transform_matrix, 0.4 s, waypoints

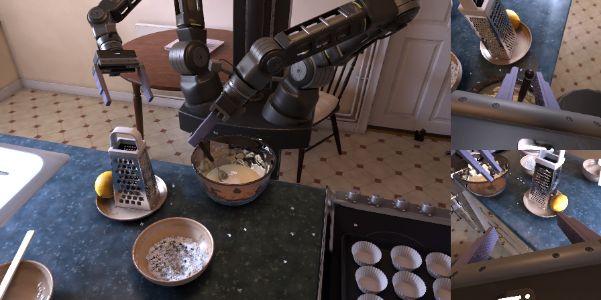R 361 -266 1075, 60 55 -58, 76 -61 21, 110. L 450 -44 1039, 28 -59 -76, -96 -12 -26, 30. Camera 1160 229 1551, -78 -22 -59, -27 96 0
right matrix: 0.238 0.760 0.605 0.361 0.565 -0.615 0.551 -0.266 0.790 0.210 -0.576 1.075; gripper: 0.110
left matrix: -0.062 -0.958 0.281 0.450 -0.800 -0.120 -0.587 -0.044 0.596 -0.261 -0.759 1.039; gripper: 0.030

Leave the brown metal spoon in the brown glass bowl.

right matrix: 0.238 0.760 0.605 0.361 0.565 -0.615 0.550 -0.266 0.790 0.211 -0.575 1.075
left matrix: -0.063 -0.958 0.281 0.447 -0.801 -0.120 -0.587 -0.038 0.596 -0.262 -0.759 1.047; gripper: 0.033
